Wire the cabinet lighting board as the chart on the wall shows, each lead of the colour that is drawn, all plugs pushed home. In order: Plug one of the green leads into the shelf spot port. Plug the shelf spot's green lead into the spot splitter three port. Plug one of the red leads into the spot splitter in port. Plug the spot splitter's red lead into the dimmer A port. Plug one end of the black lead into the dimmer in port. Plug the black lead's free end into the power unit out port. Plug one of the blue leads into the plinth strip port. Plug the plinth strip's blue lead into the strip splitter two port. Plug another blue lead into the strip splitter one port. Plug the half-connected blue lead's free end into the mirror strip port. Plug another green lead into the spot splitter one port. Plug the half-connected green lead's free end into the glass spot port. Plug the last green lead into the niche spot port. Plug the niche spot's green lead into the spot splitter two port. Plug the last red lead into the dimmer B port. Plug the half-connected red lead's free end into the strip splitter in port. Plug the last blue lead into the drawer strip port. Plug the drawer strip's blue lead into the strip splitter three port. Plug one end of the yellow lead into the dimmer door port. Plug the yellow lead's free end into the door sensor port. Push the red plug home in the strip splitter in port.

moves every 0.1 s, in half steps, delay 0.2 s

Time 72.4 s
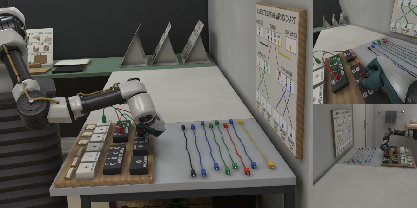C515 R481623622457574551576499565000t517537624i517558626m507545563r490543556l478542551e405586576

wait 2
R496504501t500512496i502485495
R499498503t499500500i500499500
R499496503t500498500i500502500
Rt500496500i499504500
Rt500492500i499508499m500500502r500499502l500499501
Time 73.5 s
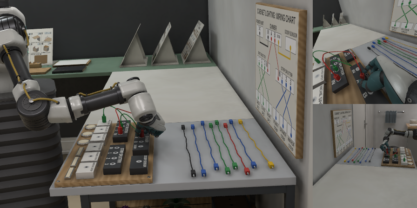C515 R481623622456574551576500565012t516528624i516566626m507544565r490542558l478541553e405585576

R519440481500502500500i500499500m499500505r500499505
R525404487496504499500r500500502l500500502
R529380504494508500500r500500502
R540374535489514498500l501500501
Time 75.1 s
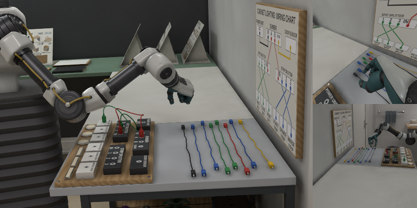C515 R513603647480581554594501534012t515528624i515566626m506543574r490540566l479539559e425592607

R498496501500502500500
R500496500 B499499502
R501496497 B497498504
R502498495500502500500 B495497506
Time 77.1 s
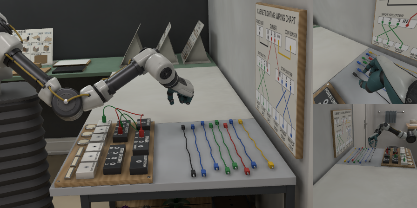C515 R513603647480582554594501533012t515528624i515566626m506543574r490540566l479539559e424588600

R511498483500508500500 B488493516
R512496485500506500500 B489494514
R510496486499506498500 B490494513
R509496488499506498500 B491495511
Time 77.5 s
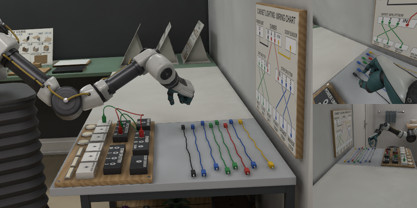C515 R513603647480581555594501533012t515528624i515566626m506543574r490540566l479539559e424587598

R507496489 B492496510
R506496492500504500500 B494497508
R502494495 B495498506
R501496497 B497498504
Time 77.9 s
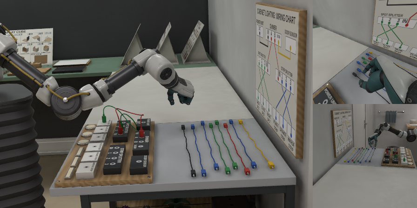C515 R513603646480582554594501533012t515528624i515566626m506543574r490540566l479539559e424586597

hold
hold
hold
hold
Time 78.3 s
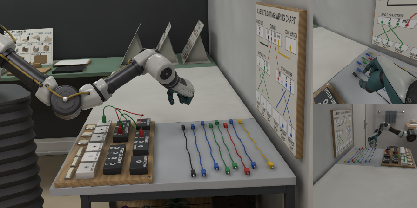C515 R513603646480582554594501533012t515528624i515566626m506543574r490540566l479539559e424586596

hold
hold
hold
R507496521502508499500
R517502541503518501500
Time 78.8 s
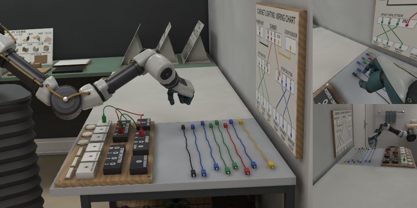C515 R513603646480582554594501533012t515528624i515566626m506543574r490540566l479539559e424586596

R521526552504530501500
R519556546504538501500
R510576533504536501500
R505576520504528499500
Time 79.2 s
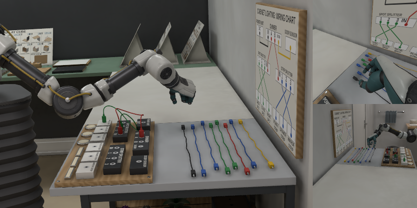C515 R517605652485580558597501524012t515528624i515566626m506543574r490540566l479539559e423588603

R501564508501516497500
R499550503
R498526501
R496510501
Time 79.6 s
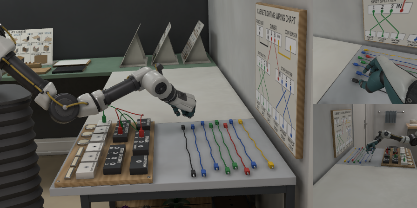C515 R519619657497579561600500505012t515528624i515566626m506543574r490540566l479539559e418594609

hold
hold
hold
hold
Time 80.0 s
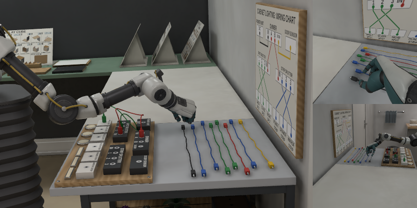C515 R519623657497579561600500504012t515528624i515566626m506543574r490540566l479539559e417595609

hold
hold
R497494499
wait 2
R496496501
hold
R497498503
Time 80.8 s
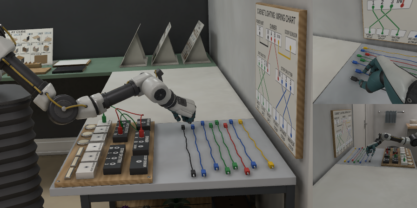C515 R519623657497579561600500504012t515528624i515566626m506543574r490540566l479539559e417595609

R497504510502502499500
R495512517
R495518521500504500500
R495520523500504500500
R497520522500504500500
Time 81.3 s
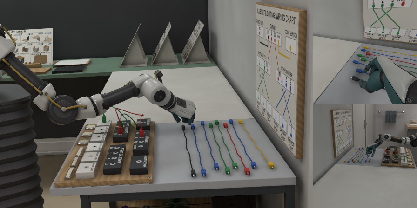C515 R519625659498579562600500503012t515528624i515566626m506543574r490540566l479539559e416596610

R496522518
R496524514502502499500
R498526511
R496520514500502500500
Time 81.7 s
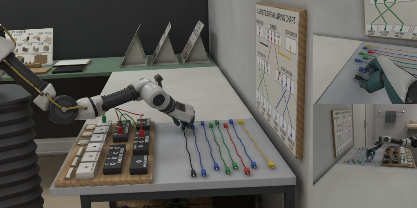C515 R519629662499579562600500501012t515528624i515566626m506543574r490540566l479539559e415596614

R498512518
R497504516
Rt500504500i500495500
hold
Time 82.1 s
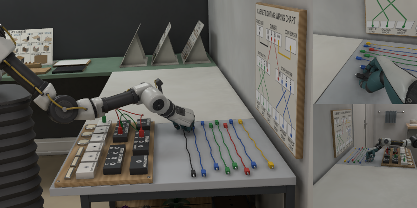C515 R519633665500578562600500500011t515528624i515566625m506543574r490540566l479539559e415597617

Ri500494500
Rt499504500i500494500
Rt499504500i500494500
Rt499504500i501493500
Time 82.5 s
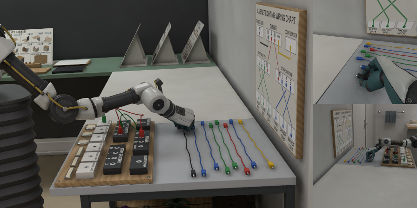C515 R519633666500578562600500500006t516532624i515561626m506543574r490540566l479539559e415596618

Rt500502500i501496499
Rt500507498i501491497m500500499r500500498l500500499
Rt500513495i502487494m500500497r500500497l500500497
Rt501515495i503485494r500500497
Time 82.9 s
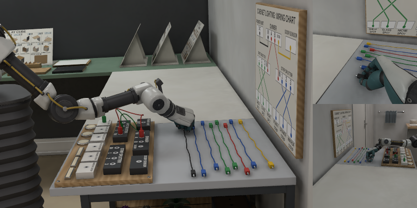C515 R519633666500578562600500500002t516533625i516558626m506543574r490540566l479539559e415596618

R496494499t501516495m500500497r500500497l501500497
R497468492t500515495m500500497r500500497
R497436484496498499500t500513496i501487496m500500497r500500497l501501498
R493404481484496502500t500508498i500492498m500500497r500500497l500500498
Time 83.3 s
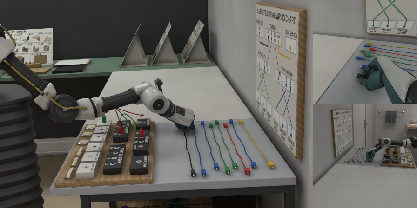C515 R519633665499579562600500500001t516534624i517557626m506543570r490540562l479539556e415596618

R486388484469494503500t502510497i501490496m500500497l500500498
R481376490456494503500t502511497i502488496m500500497r500501497l500500498
R480376492448496504500t502513496i502487495m500500497l500501498
R479376495444498503500t502515495i503486495
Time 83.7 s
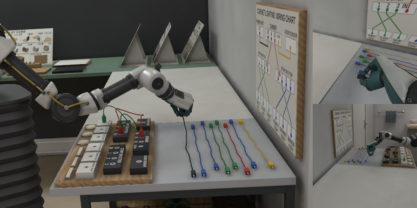C515 R517616662498586551600501503001t515534624i516557626m506544566r490540559l479540553e417595616

R476380494441502502500i503485494m500501498r500501499l500501499
R469388492441504502500t502515495l500501499
R466398489443508501500r500501499
R460414484446510498500r499501499
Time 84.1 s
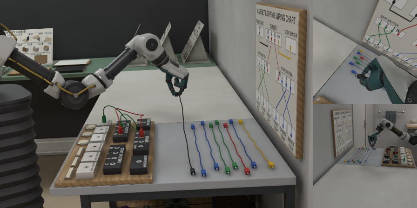C515 R514595659496598518600503502001t515534624i517557626m506544564r490541557l478541551e423587629

R455430480447510493500
R446450474446512492500
R438470469445512494500
R426500460443516501500
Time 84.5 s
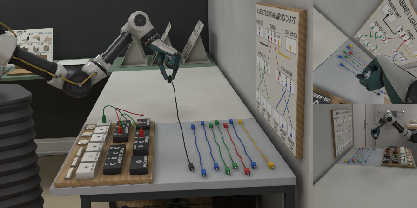C515 R507580654499599484600500494001t515534624i517557626m506545563r490542556l478542551e423580643

R420528454439518509500
R421568456441520519500
R428600460445522524500
R444622467450524522500
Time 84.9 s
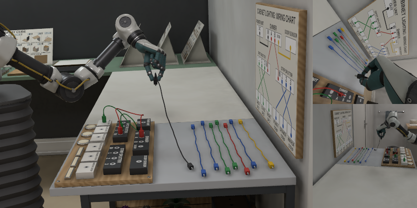C515 R493581645494587450599498484001t515534624i517557626m506545563r489542556l478542551e415585649

R457622475458522513500t503515495r500501500
R471612483469516507500
R480596490479510501500t503513496i501487495
R488572496t503515495i501486494
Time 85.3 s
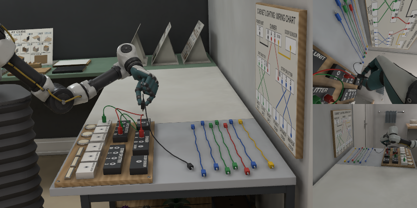C515 R483603638476566429595502470002t516534624i517556626m506545563r490542556l478542551e405594648

R493554498t502513496i501488496
R496528501t501509498i501492498
Rt501507498i501494498l500500501
Rt500507498m500500501r500500501
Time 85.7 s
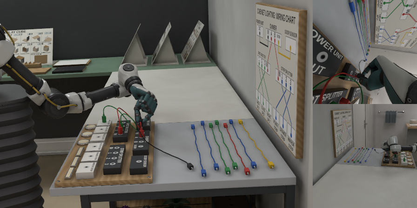C515 R481616637474561426594500467002t517534624i516557626m506545563r490543556l478542551e401598646

Ri501492497l501500501
Ri501492498
hold
hold
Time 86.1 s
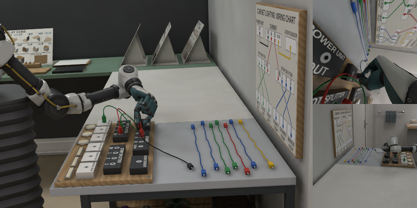C515 R481617637474562426594500467002t517534624i516558626m506545564r490543557l478542552e401598645

hold
R500502500498502505500
R502506499496502508500
R502508499
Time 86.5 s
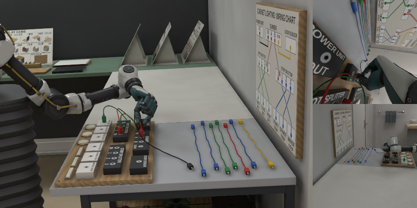C515 R481617637474562426594500467002t517534624i516558626m506545564r490543557l479542552e401598645

R500506500
R498504501
R498502501t499507498i502491497m500500501r500499501l500499501
R496502501
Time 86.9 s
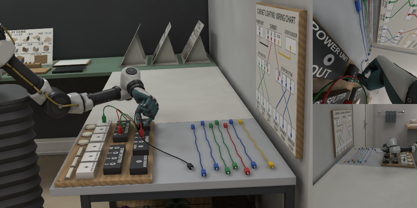C515 R481619637471559425594503466002t517534624i516558626m506545564r490543557l479542552e402597646

R496504501
R496506501
R496506501t500508498i501489497r500501499
R496504499t500510497i501488496m500500499l500501499
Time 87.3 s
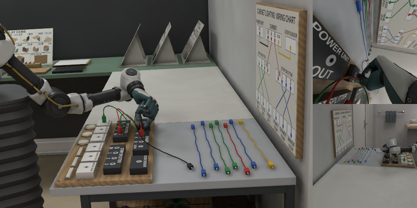C515 R481620637471559425594503466002t516534624i516558626m506545565r490542558l478541553e402597645

Rt502511497i502486495r500501498
Rt502513496i503485494m500500498l500501499
Rt502515496i503484494
Rt502515495i503483494
